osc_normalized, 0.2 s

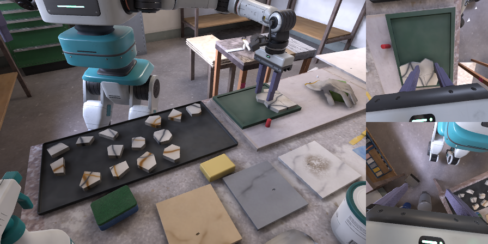R 321 -189 291, 0 0 -100, 0 100 0, 128. L 111 684 50, 0 0 -100, -78 -63 0, 50. Camera 870 540 508, -75 -17 -64, -21 98 -2

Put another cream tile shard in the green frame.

[0.000, 0.000, 0.000, 0.000, 0.000, 0.000, -1.00, 0.006, -0.010, 0.083, 0.000, 0.000, 0.000, 0.21]
